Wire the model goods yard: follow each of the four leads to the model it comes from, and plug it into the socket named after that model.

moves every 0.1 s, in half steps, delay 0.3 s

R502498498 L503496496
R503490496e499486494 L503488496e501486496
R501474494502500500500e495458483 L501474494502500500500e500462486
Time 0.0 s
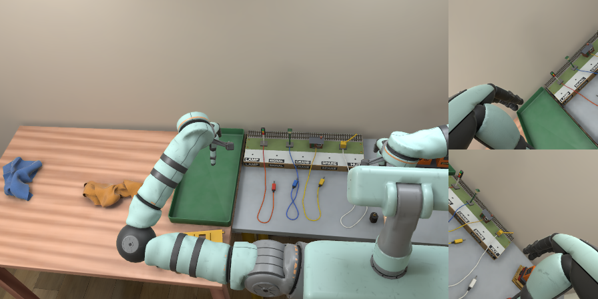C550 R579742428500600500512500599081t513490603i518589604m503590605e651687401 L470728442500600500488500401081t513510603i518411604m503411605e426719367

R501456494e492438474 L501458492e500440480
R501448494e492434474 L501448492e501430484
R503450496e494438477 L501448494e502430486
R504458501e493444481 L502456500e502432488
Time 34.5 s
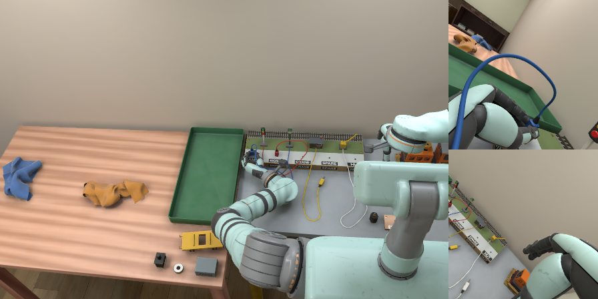C550 R579727428500600500512500599081t513490603i518589604m503590605e648664392 L494797491500516599600503499006t515469604i514450605m504450605e474761400

hold
hold
hold
L502502498
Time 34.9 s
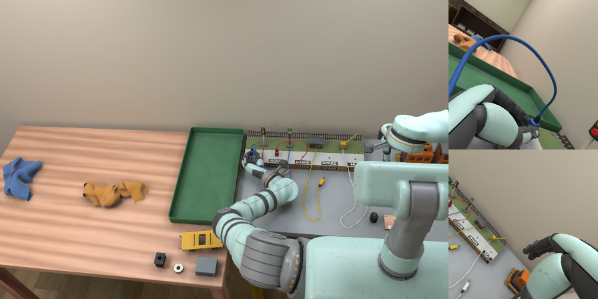C550 R579727428500600500512500599081t513490603i518589604m503590605e648664393 L494798491500516599600503499006t516469604i514450605m504450605e475761400

L500494498
L500492498
L500492498
L500492498
hold
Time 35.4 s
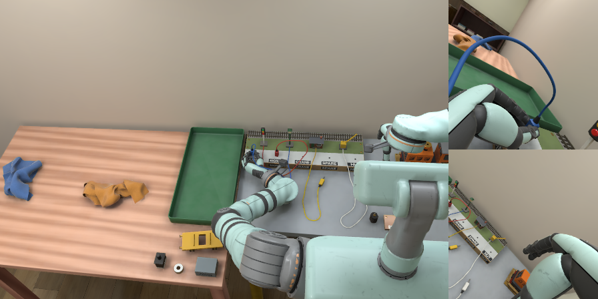C550 R579727428500600500512500599081t513490603i518589604m503590605e648664392 L494797491500517599600503499006t515469604i514450605m504450605e474761400

hold
hold
Lt502486494i503510496m500505498
L501496496t501500500i500501500m500501500
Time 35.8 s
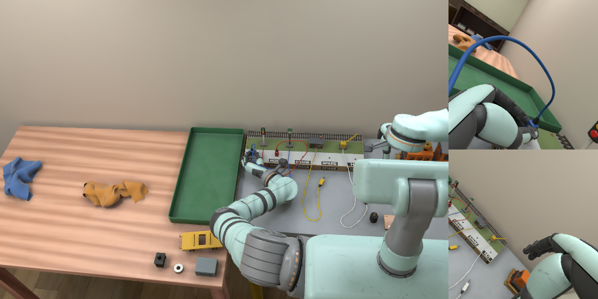C550 R579727429500600500512500599081t513490603i518589604m503590605e648664392 L493797491501517599600502499006t514469604i513450605m504450605e473761399

Lt500501500i499499500m500499500
Lt500501500i498498500m500498500
L501496494t500501500i499498500m500497500
L501496492t500502500i499497500m500497500
L500494490t500509500i500492500m500492500
L499490484t499509500i501494500m500494500
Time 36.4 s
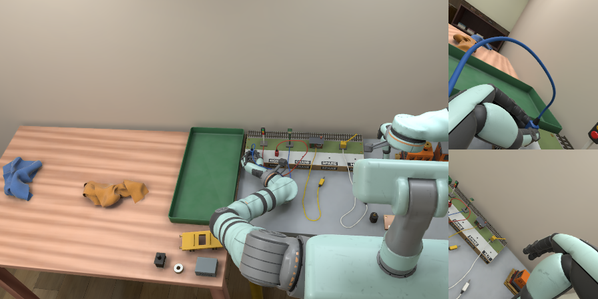C550 R579727428500600500512500599081t513490603i518589604m503590605e648664392 L493797491501517599600502499010t514471605i513449606m504449605e473761399

L497484469t499507500i503495500
L496478457500500502500
L495470448503506507500e456488482
L493464446504514513500i502500500
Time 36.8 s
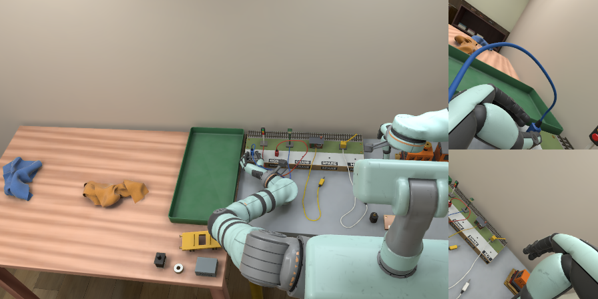C550 R579727428500600500512500599081t513490603i518589604m503590605e648664392 L493796489501517599600502499022t514478605i513443606m503442605e471761398

L493460450507520519500
L492460454508524526500i502500500
L493462460508526526500
L494464466508526526500
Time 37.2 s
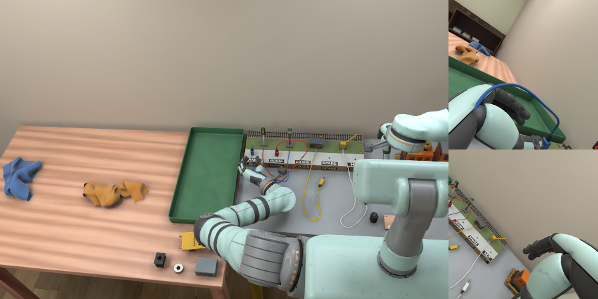C550 R579727428500600500512500599081t513490603i518589604m503590605e648664392 L492790478505516599600507494027t513480605i516441606m504441605e461758393

L495470473508526526500t500499500
L498476479508526526500
L499484482508526526500
L501492482508528526500
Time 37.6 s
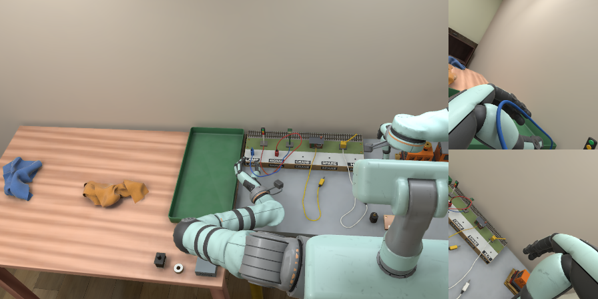C550 R579727429500600500512500599081t513490603i518589604m503590605e648664392 L491782470521514597593526476027t513481605i518441606m504441605e449752387

L501496484508528526500
L502496486508526526500
L504496489508526526500e487472502
L506496489508526526500
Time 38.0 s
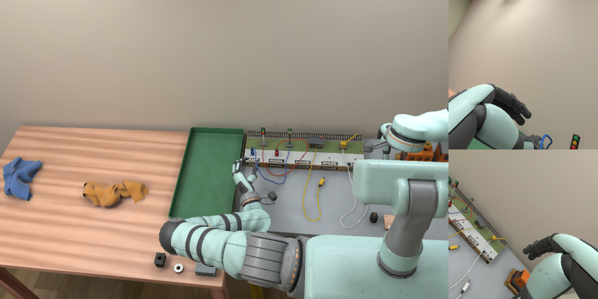C550 R579727428500600500512500599081t513490603i518589604m503590605e648664392 L491779465537515592580545460026t513480605i518441606m504441605e442745384

L508494489508526526500
L510494488506526525500
L512496490506526525500
L514494492508526526500
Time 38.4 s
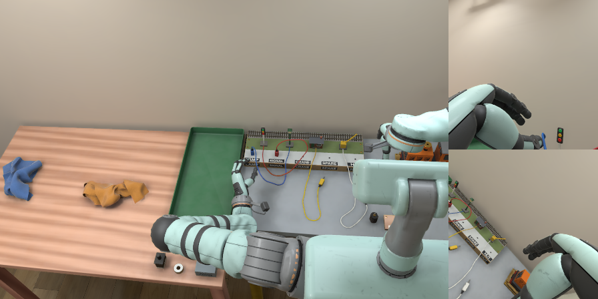C550 R579727428500600500512500599081t513490603i518589604m503590605e648664392 L492780463552519584560562449026t513480605i518441606m504441605e439739383

L518494493508526526500
L519494493506526525500
L521494494506526525500
L523494494508528526500
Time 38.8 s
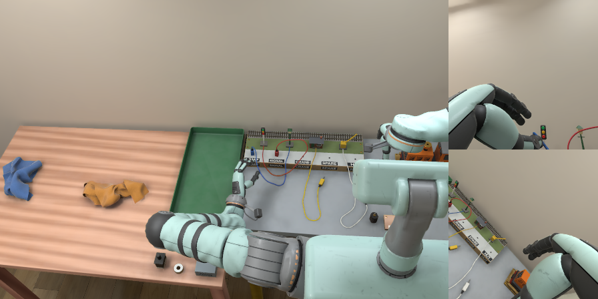C550 R579727428500600500512500599081t513490603i518589604m503590605e648664392 L495779460563526573535574443026t513480605i518441606m504441605e437734384

L527494495508528526500
L529494495506526525500
L531494495506526525500
L533494496508526526500
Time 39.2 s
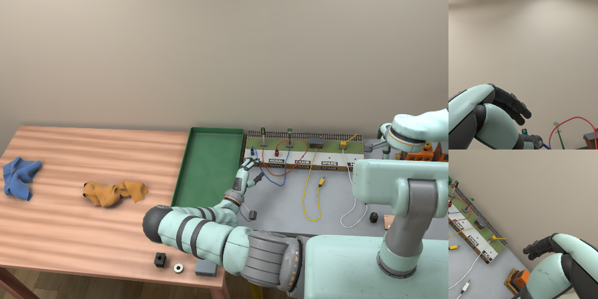C550 R579727428500600500512500599081t513490603i518589604m503590605e648664392 L500779459570536561508582443026t513480605i518441606m504441605e436730385

L535494498508526526500
L537494498506526525500
L541492499506526525500
L541492499506526525500
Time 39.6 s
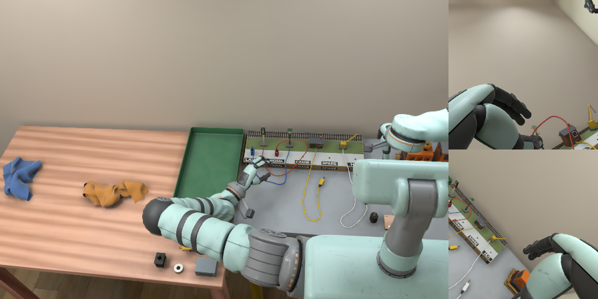C550 R579727428500600500512500599081t513490603i518589604m503590605e648664392 L506779458573548549480583449026t513480605i518441606m504441605e437726388

L542494501505526527500e520472536
L542494501507526528500
L544494502508526526500
L544494502506526525500
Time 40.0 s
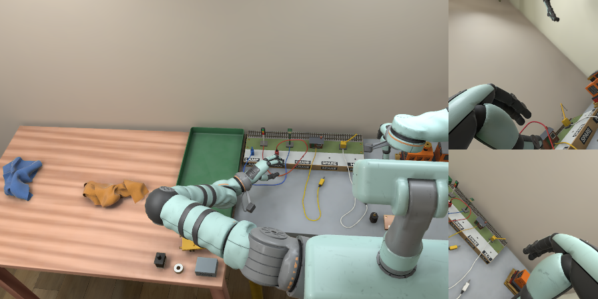C550 R579727428500600500512500599081t513490603i518589604m503590605e648664392 L515779458571560537455579459026t513480605i518441606m504441605e439722393

L544494504506526525500
L544492504506526525500
L546492504505526527500
L546494504507526528500
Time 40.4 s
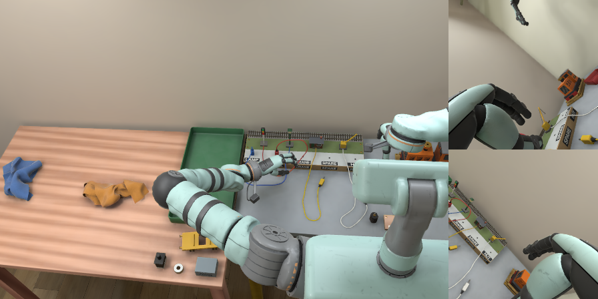C550 R579727429500600500512500599081t513490603i518589604m503590605e648664392 L524779459564572527433570474026t513480605i518441606m504441605e445716401

L544494504508526526500
L540496501506526525500
L538500501506526525500
L538506501508526526500
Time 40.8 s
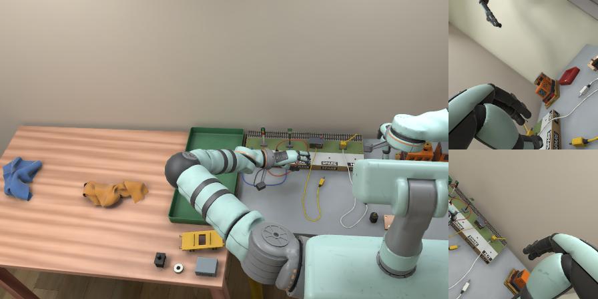C550 R579727429500600500512500599081t513490603i518589604m503590605e648664392 L533779460553583519417555493026t513480605i518441606m504441605e454709410

L535514500507526528500
L532522502505526527500
L528528501506526525500
L525530498508526526500
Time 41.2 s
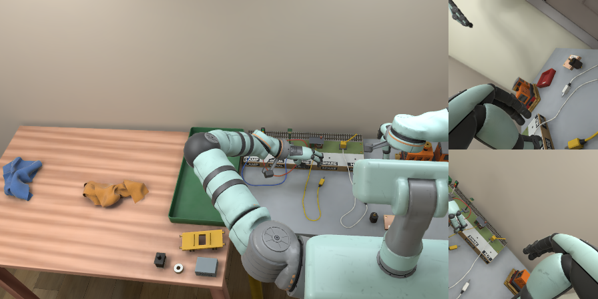C550 R579727428500600500512500599081t513490603i518589604m503590605e648664392 L541781460540591514408538513026t513480605i518441606m504441605e467702418

L519528495508526526500
L515526497508524526500
L511518498506520523500
L507512497505516517500e536506504
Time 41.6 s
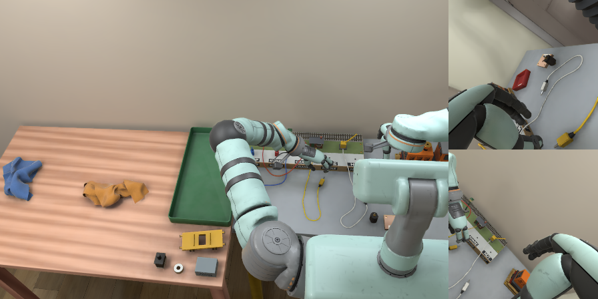C550 R579727429500600500512500599081t513490603i518589604m503590605e648664392 L547787461523596512408518533026t513480605i518441606m504441605e483699424

L503504496503508509500e512510502
hold
L499496496500500500500
L500496498
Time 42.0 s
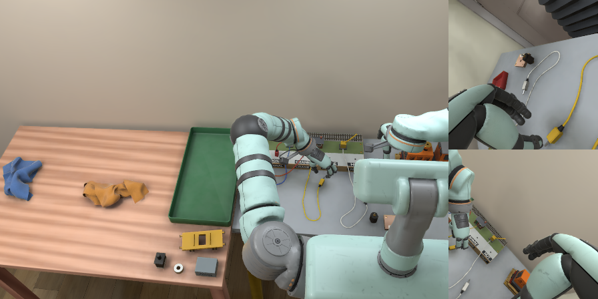C550 R580727428500600500512500599081t513490603i518589604m503590605e648664392 L549792461509599514412501548026t513480605i518441606m504441605e494699426

hold
hold
L501516496500502500500t500498500i500503500m500503500
L501536496t500495499i500504499m500501500
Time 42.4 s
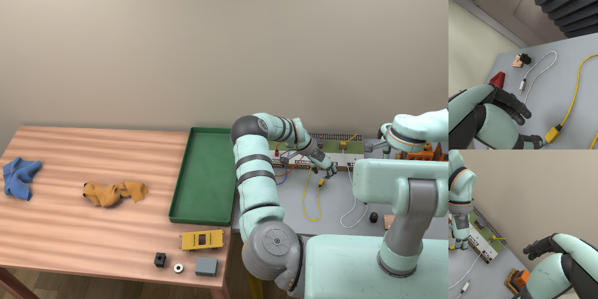C550 R579727428500600500512500599081t513490603i518589604m503590605e648664392 L549793461508599514413500549026t513480605i518441606m504441605e494700426

L500542498500502500500t500498500i500502500m500502500
L500540498
L501530496
L499520496
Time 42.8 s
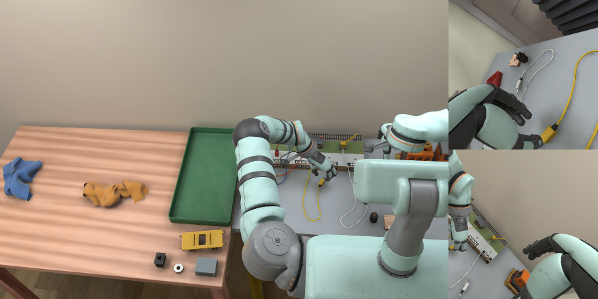C550 R579727428500600500512500599081t513490603i518589604m503590605e648664392 L549797461508599514413500550023t513478605i518443606m504443605e495703426

L499512496
L500506498
hold
hold
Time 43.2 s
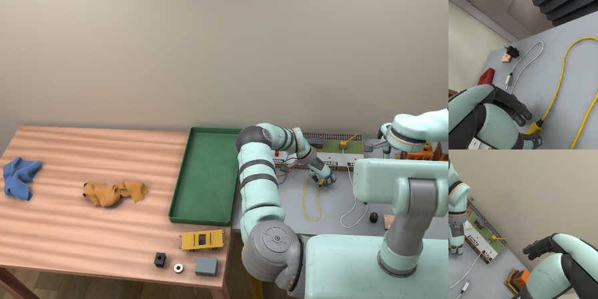C550 R579727429500600500512500599081t513490603i518589604m503590605e648664392 L549805461508599514414500551021t513477605i518443606m504443605e496710427

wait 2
Lt500495500i500506500m500505500
hold
Lt500495500i500507500m500505500
Lt500495500i500506500m500505500
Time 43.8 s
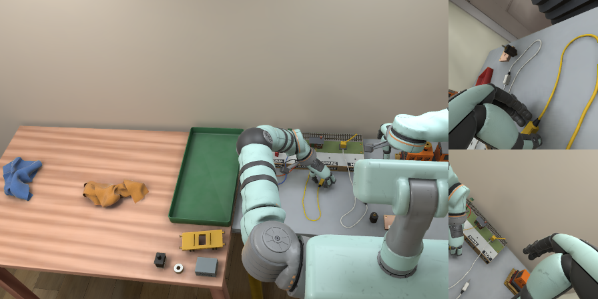C550 R579727428500600500512500599081t513490603i518589604m503590605e648664392 L549806461508599514414500551021t513477605i518444606m504444605e497711427

Lt500497499i500504499m500501500
Lt500490497i499508497m500503499
Lt501484494i499512495m500504498
Lt501486495i499509496
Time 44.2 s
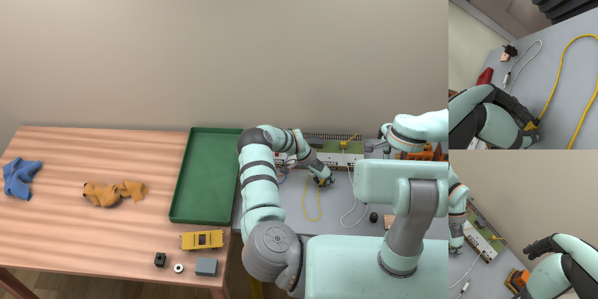C550 R579727428500600500512500599081t513490603i518589604m503590605e648664392 L549806461509599514414500551010t513472605i518449606m504449605e497711427

Lt502488496i500508497
hold
Lt502488496m500504498
hold
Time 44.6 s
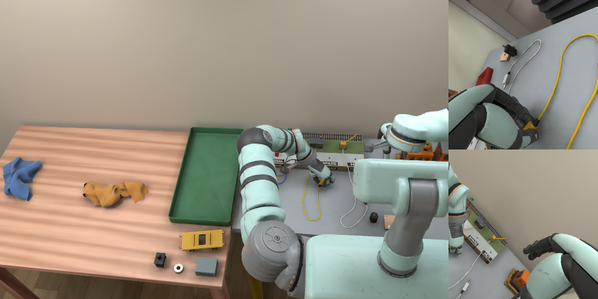C550 R579727428500600500512500599081t513490603i518589604m503590605e648664392 L549806461508599514414500551007t512470604i518451605m504450605e497711427

hold
hold
hold
L499498496
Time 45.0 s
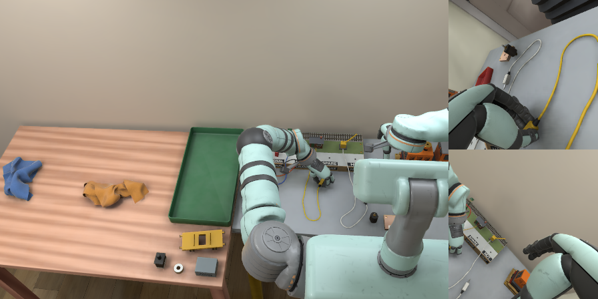C550 R579727428500600500512500599081t513490603i518589604m503590605e648664392 L549806461508599514414500550007t513471604i518451605m503450605e496711427

hold
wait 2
L500478498
L500456498
L500434498495496495500
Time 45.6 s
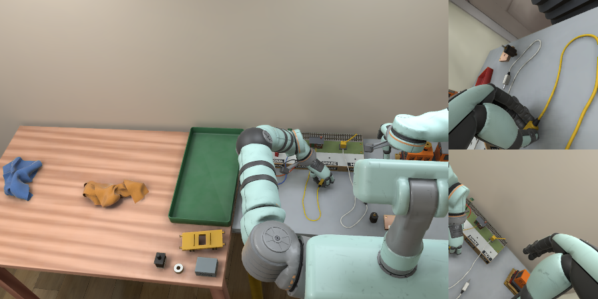C550 R579727428500600500512500599081t513490603i518589604m503590605e648664392 L549806461508599514414500550007t513471604i518451605m503450605e496711427

L498420498488490490500
L500422498480486484500t502487495i499509497
L504434499475484479500t502485494i499510496m500505498
L506448499475482479500t502484494i498511496
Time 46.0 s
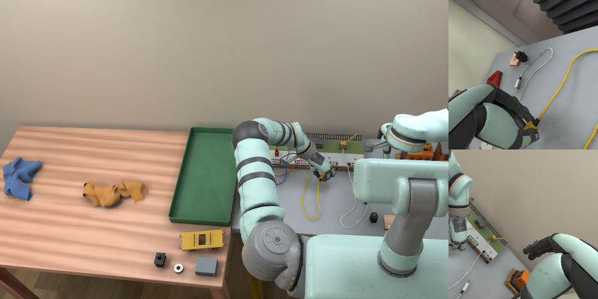C550 R579727428500600500512500599081t513490603i518589604m503590605e648664392 L549795461511599511413504548007t513471604i518451605m503450605e494705426

L509460497475482481500t502483493i498512495m500506497
L511472498473482481500t502485495i499511496m500505498
L513482496473480481500t502487496i500510497
L515490495475480483500t501488496i500509497m501504499
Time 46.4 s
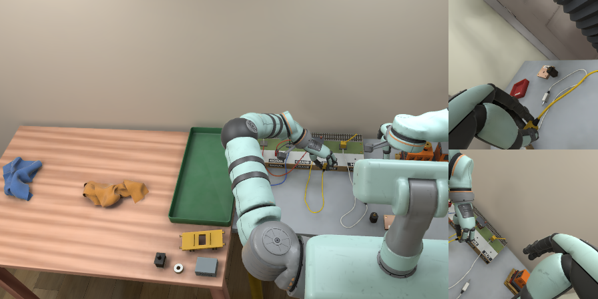C550 R579727428500600500512500599081t513490603i518589604m503590605e648664392 L550782460524597496409524534007t513470604i518451605m503450605e488700425

L515498495475480483500
L519500495475478483500t501488496m501503499
L519500497474478485500t501489496i500508497
L519498497476478486500t501490497
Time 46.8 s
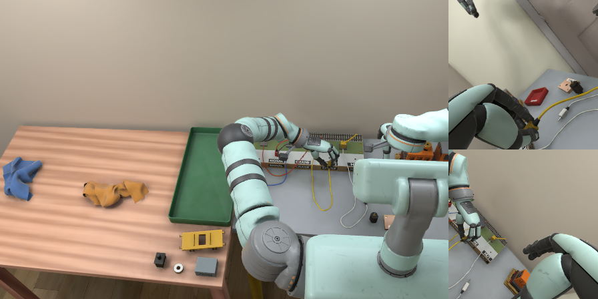C550 R579727428500600500512500599081t513490603i518589604m503590605e648664392 L554779459538591482410541514007t513471604i518451606m503450605e485705425

L521500498476476486500i500507498
L520500500476476486500
L520498500476476486500e500524498
L520498502476476488500
